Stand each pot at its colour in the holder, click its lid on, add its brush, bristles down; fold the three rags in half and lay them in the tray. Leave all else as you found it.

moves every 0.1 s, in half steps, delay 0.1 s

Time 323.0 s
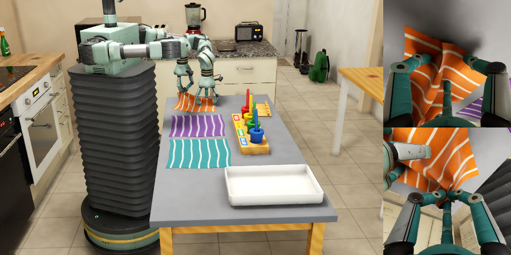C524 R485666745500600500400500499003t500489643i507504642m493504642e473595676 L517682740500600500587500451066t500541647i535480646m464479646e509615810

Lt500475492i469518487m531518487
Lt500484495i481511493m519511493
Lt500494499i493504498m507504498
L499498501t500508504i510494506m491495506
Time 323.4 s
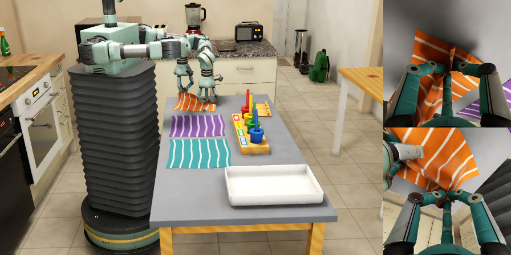C524 R485666745500600500400500499003t500489643i507504642m493504642e473595676 L517682740500600500587500451012t500519641i509495638m490494638e509615810

Lt500517505i521488508m480488508
Lt500518504i522487507m478487507
Lt500524503i501499502m499499502
Lt500516502i478512492m522513492
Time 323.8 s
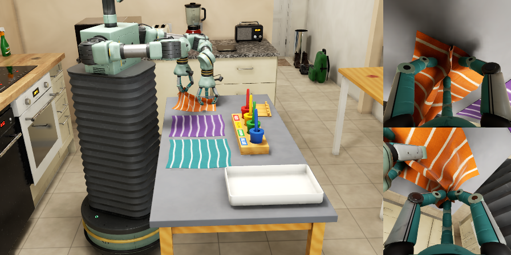C524 R485666745500600500400500499003t500489643i507504642m493504642e473595676 L517682741500600500587500451052t500538646i528484646m472484646e509615810

L499498499t500497499i464521480m536520480
Lt500482495i465520475m535520475
Lt500475492i474515484m527515483
Lt500488496i478508493m523508492
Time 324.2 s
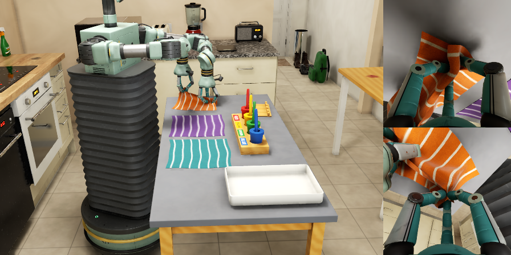C524 R486666745500600500400500499003t500489643i507504642m493504642e473595676 L517682741500600500587500451013t500527642i507504637m492505637e509615810

Lt500498499i482502495m519502494
Rt500524484 L500496500t500506503i498492501m503492501
Lt500510505i517481505m484481504
Lt500509504i524479505m477479504
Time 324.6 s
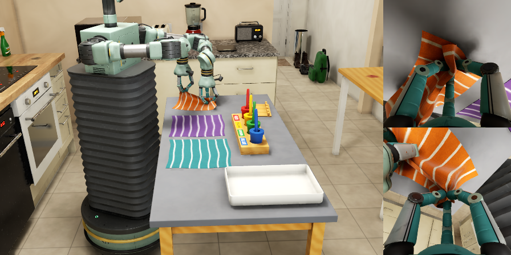C524 R485666745500600500400500499002t500489643i507503641m493504642e473595676 L517682741500600500587500451017t500529644i509496643m490497643e509615810

Lt500506502i524484503m477483503
Lt500504501i513492501m487492501
Li508496500m494496500
Li504498500
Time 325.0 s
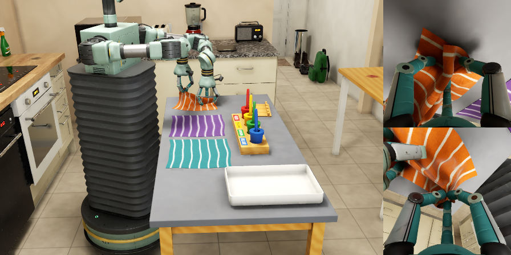C524 R485666745500600500400500499002t500489643i507503641m493504642e473595676 L517682741500600500587500451055t500535646i531482646m469482646e509615810

L497498500t500497499i497502499m504502499
Lt500489497i486508496m514508496
Lt500481494i475514491m524514491
Lt500479492i474515487m526515487
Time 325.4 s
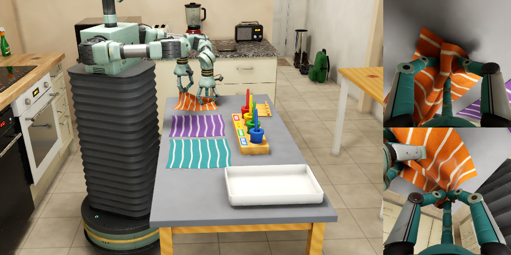C524 R485666745500600500400500499002t500489643i507503641m493504642e473595676 L517682741500600500587500451029t500524643i519489642m481489643e509615810

Lt500508503i509495504m491495504
L499496501
Li520488508m480488508
Li508495502m492495502
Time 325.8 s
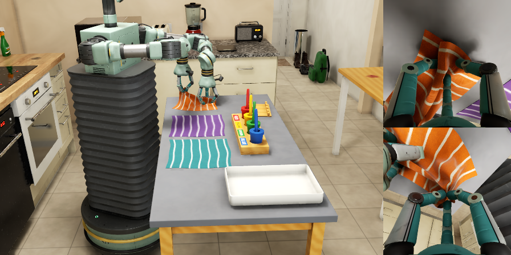C524 R485666745500600500400500499002t500489643i507503641m493504642e473595676 L517682741500600500587500451044t500530646i526485646m474485646e509615810

Lt500503501i503498501
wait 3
Lt500501500
Lt500498500i498501500m502501500
L497494500t500491497i489506496m511506496
L499492501t500480493i476514489m523514490
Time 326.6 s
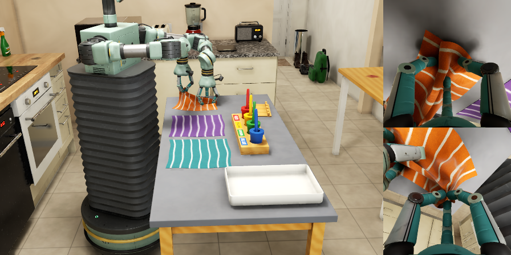C524 R485666745500600500400500499002t500489643i507503641m493504642e473595676 L518682741500600500587500451042t500530646i525486646m475485646e509615811

L500488503t500471486i466519478m533519479
L500486503t500478490i474515484m526515484
L500486503t500515508i517490510m484490510
L500488503t500518509i519487511m482487511
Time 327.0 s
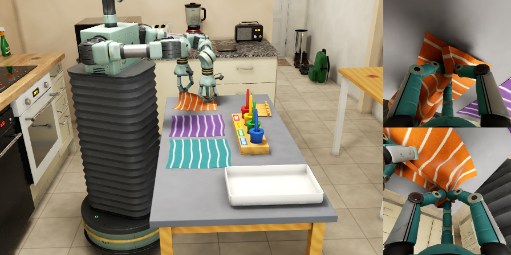C524 R485666745500600500400500499002t500489643i507503641m493504642e473595676 L518680742500600500587500451005t500513642i508496639m491496639e509614811

Lt500519507i521486510m480486510
L500494503t500501501i505497503m495497503
Lt500494498i497502499m503502499
L500496503t500511501i494504498m507505498
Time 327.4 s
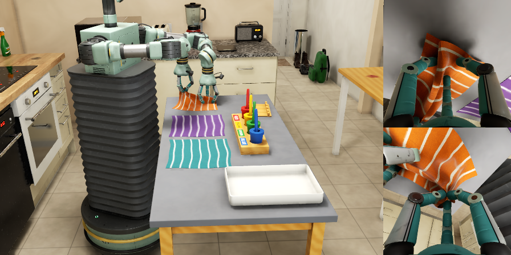C524 R485666745500600500400500499002t500489643i507503641m493504642e473595676 L518679742500600500587500451037t500525647i524486648m476486648e509613812

Lt500535500i495503499
L500498503t500524499i496503499m504503499
L500498503t500502498i497502500
L500498503i497502500m503502500
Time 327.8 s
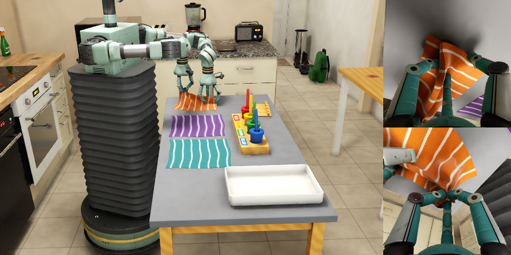C524 R485666745500600500400500499002t500489643i507503641m493504642e473595676 L519679743500600500587500451045t500550647i518490646m482490646e508613812

Lt500489499
L500496503t500488499i497502500m503501500
Lt500488500
L500496503t500488500i497502500m503502500
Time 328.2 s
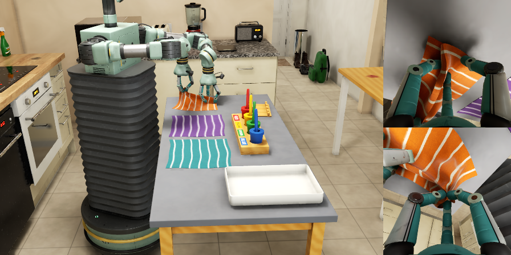C524 R485666745500600500400500499002t500489643i507503641m493504642e473595676 L519679743500600500587500451030t500534646i515491647m485491646e508613813

L500498503t500488500
L500498503t500488500i497502500m503502500
Lt500488500
L497496503t500498499i495502498m504502498
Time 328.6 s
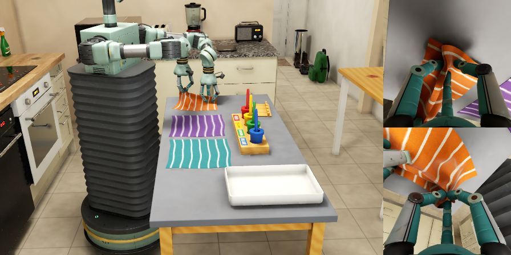C524 R485666745500600500400500499002t500489643i507503641m493504642e473595676 L519679744500600500587500451016t500519647i512493647m487493647e508613813

Lt500490495i483509491m517510491
Lt500497500i499500500m501500500
Lt500488496i489506493m512506493
L499498499t500480489i475513480m525513480
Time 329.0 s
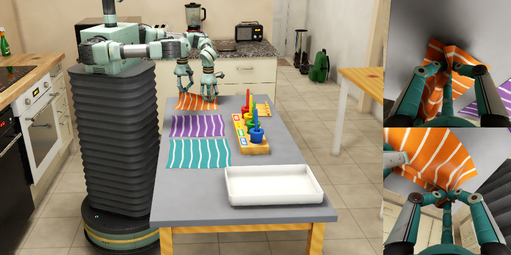C524 R485666745500600500400500499002t500489643i507503641m493504642e473595676 L519679744500600500587500451004t500512645i508496645m492496645e508613814

Lt500477485i471516474m529516474
Li471516475m529515475
Lt500477485i469517472m531515473
Lt500477484i468517471m532516472
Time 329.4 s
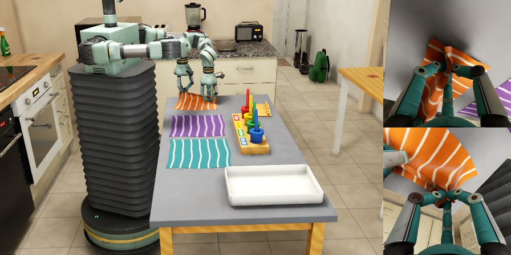C524 R485666745500600500400500499002t500489643i507503641m493504642e473595676 L519679744500600500587500451001t500510643i507497644m492498644e508613813

hold
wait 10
R496494498 L500488500
R496488498 L501476499
R496482498 L504462499
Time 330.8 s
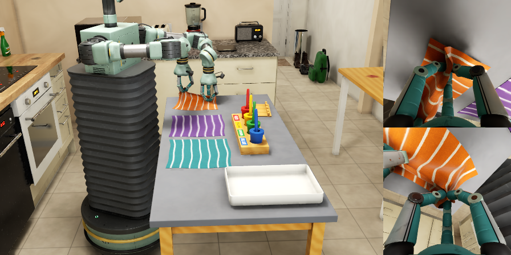C524 R485666745500600500400500499002t500489643i507503641m493504642e473594676 L520679744500600500587500451001t500510643i507497644m492498644e508612814

R497478497 L507452499
R497476497 L507446499
R497474497 L507442499
R496468498 L506438500
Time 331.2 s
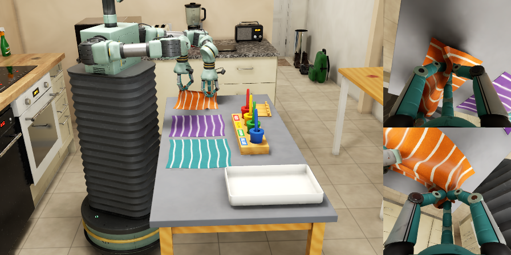C524 R485662744500600500400500499002t500489643i507503641m493504642e473592676 L521671744500600500587500451001t500510643i507497644m492498644e509607814

R494464497 L506436500
R494460497 L506434500
R494458497 L506434500
R496454498 L504432499
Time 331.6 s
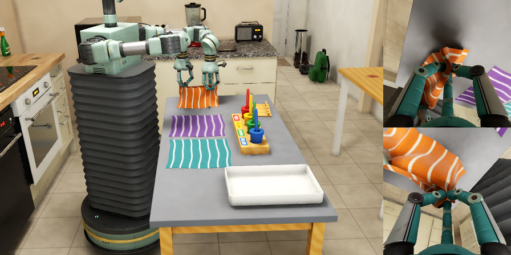C524 R485657744501600500400501499002t500489644i507503641m493504642e472588676 L522661744500600500587500451001t500510643i507497644m492498644e509601814

R496450498 L503432500
R494446500 L501432499
R493446498 L501434499
R493454498 L500444497
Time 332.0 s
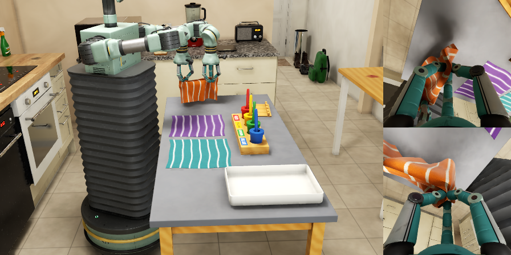C524 R486649744501600500400501499002t500488644i507503641m493504642e472582676 L523650745500600500587500451001t500509643i507497644m492498644e509594814

R493464498 L500456497
Ri473486477 L499472499
hold
hold
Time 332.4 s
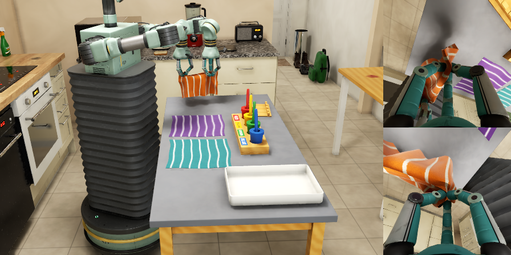C524 R485643744501600500400501498002t500488644i507503641m493504642e471579675 L522643744500600500587500451001t500509643i507497644m492498644e509591813

L501496499
hold
hold
hold
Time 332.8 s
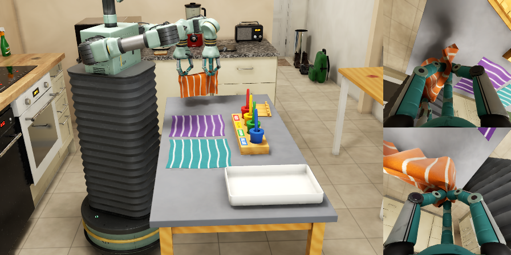C524 R486643744501600500400501499002t500488644i507503642m493504642e471579676 L522643744500600500587500451001t500509643i507497644m492498644e509591813

hold
hold
hold
hold
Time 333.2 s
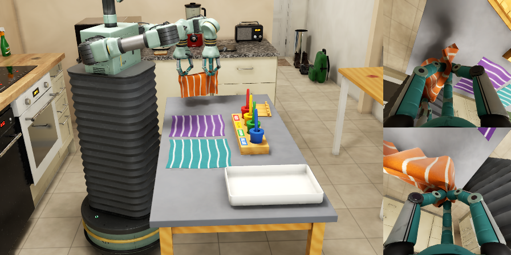C524 R486643744501600500400501499002t500488644i507503642m493504642e471579676 L522643744500600500587500451001t500509643i507497644m492498644e509591813

hold
hold
hold
hold
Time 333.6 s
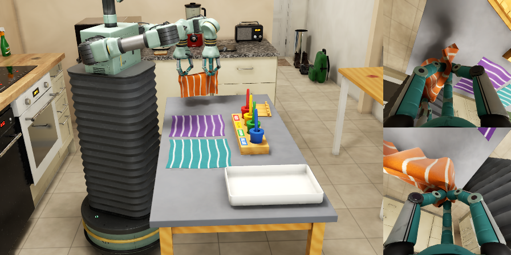C524 R486643744501600500400501499002t500488644i507503642m493504642e471579676 L522643744500600500587500451001t500509643i507497644m492498644e509591813

hold
hold
L497498500
L494498500
hold
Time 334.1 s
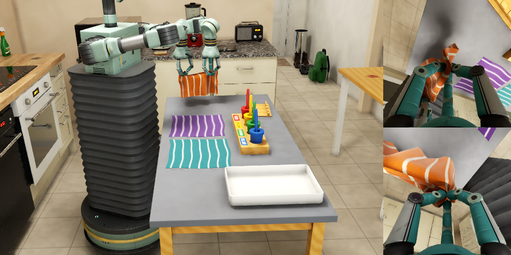C524 R486643744501600500400501499002t500488644i507503642m493504642e471579676 L522643745500600500587500451001t500509643i507497644m492498644e509591813

hold
hold
R496498498
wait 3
B501497500
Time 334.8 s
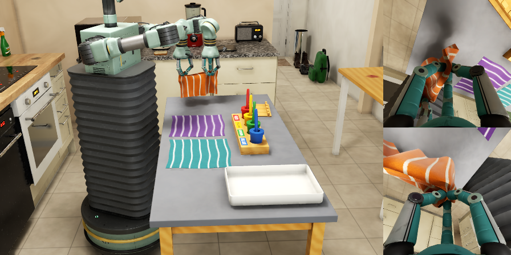C524 R485643744500600500400500499002t500488644i507503642m493504642e471579676 L522643745500600500587500451001t500509643i507497644m492498644e509591813

B504492500
B506486500
B509480500
B511475500
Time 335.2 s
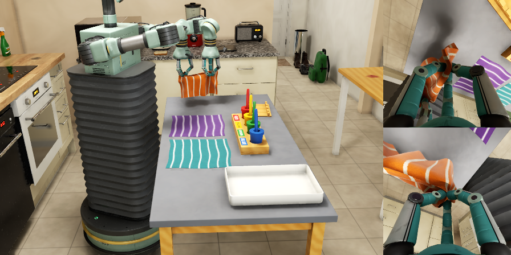C524 R486643739500600500400500499002t500488644i507503642m493504642e471579669 L522643739500600499587500451001t500509643i507497644m492498644e509591807

B514470500
B516465499
B518460499
B520456500
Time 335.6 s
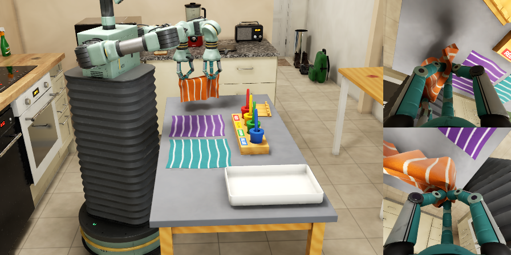C524 R487643723500600500400500499002t500488644i507503642m493504642e472579654 L523643723500600500587500450001t500509643i507497644m492498644e510591792

B522451500
B523447500
B525444499
B527441499
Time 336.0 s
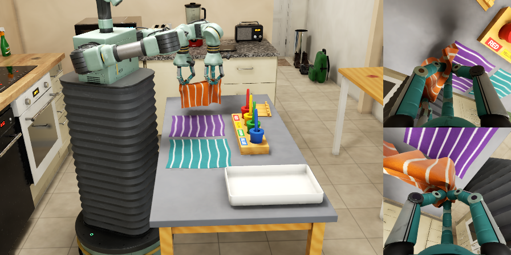C524 R488643699500600500400500499002t500488644i507503642m493504642e473579630 L524643699500600500587500450001t500509643i507497644m492498644e511591768

B528437499
B529435500
B530433500
B530432500
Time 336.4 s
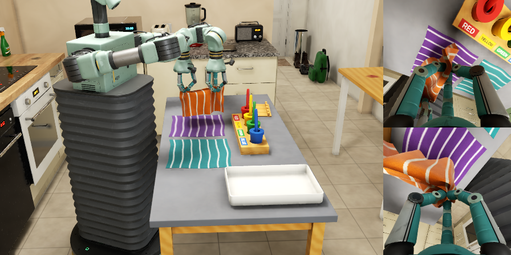C524 R489643669500600500400500499002t500488644i507503642m493504642e474579601 L525643670500600500587500450001t500509643i507497644m492498644e513591738

B531431499
B531430499
B532429499
B531430500
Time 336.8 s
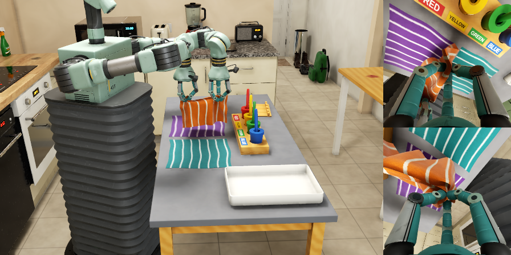C524 R490643637500600500400500499002t500488644i507503642m493504642e475579569 L527643638500600500587500450001t500509643i507497644m492498644e514591706

B531431500
B530432499
B530433499
B529436500
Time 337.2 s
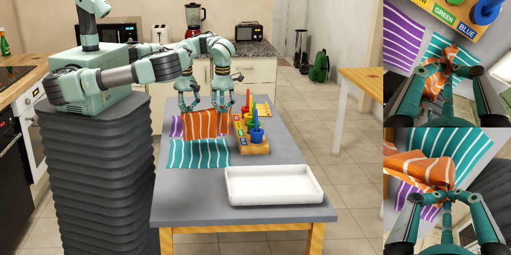C524 R491643606500600500400500499002t500488644i507503642m493504642e476579537 L528643606500600500587500450001t500509643i507497644m492498644e516591675

B528438500
B526441499
B525444499
B523449500
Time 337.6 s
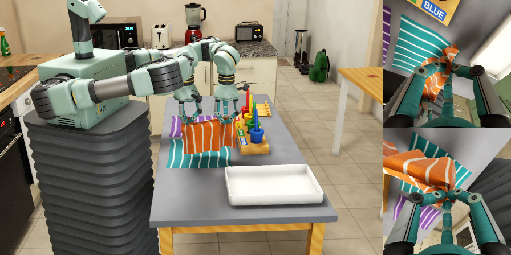C524 R493643578500600500400500499002t500488644i507503642m493504642e477579510 L529643578500600500587500450001t500509643i507497644m492498644e517591648

B522452500
B520456500
B517461500
B515466500
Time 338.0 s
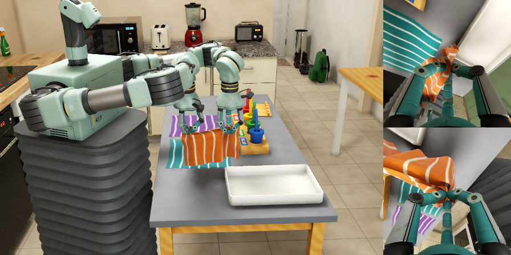C524 R493643558500600500400500499002t500488644i507503642m493504642e478579490 L530643558500600500587500450001t500509643i507497644m492498644e517591627

B513471499
B511476500
B508482500
L500498503500498500500 B506488500
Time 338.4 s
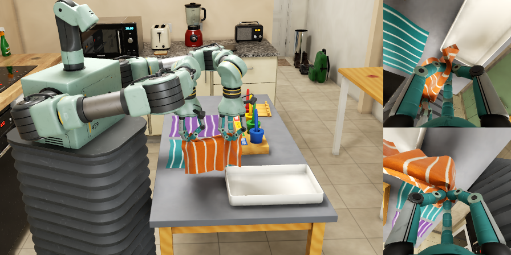C524 R494643546500600500400500499002t500488644i507503642m493504642e479579478 L530643546500600500587500450001t500509643i507497644m492498644e518591616

B503493500
hold
hold
hold
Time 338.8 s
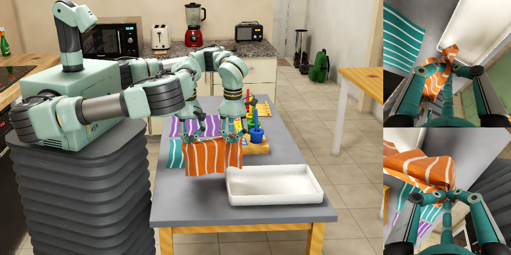C524 R494643545500600500400500499002t500488644i507503642m493504642e479579476 L530643545500600500587500451001t500509643i507497644m492498644e518591614

hold
hold
hold
hold
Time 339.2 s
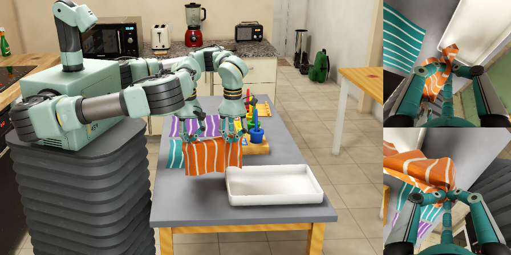C524 R494643544500600500400500499002t500488644i507503642m493504642e479579476 L530643545500600500587500451001t500509643i507497644m492498644e518591614

hold
hold
R497498500 L497498500
hold
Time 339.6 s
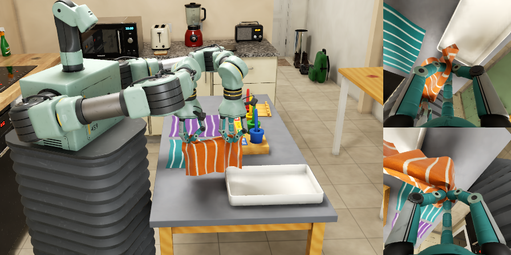C524 R494643545500600500400500499002t500488644i507503642m493504642e479579476 L530643545500600500587500451001t500509643i507497644m492498644e518591614

hold
hold
R496498498
hold
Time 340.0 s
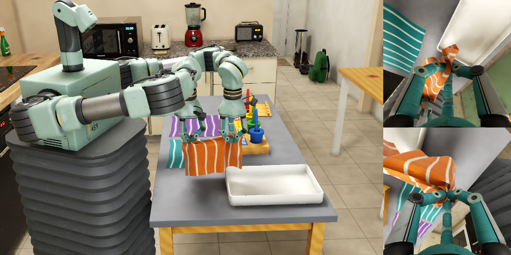C524 R494643544500600500400500499002t500488644i507503642m493504642e479579476 L530643545500600500587500451001t500509643i507497644m492498644e518591614

hold
hold
hold
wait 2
R506498500501500499500 L507496502
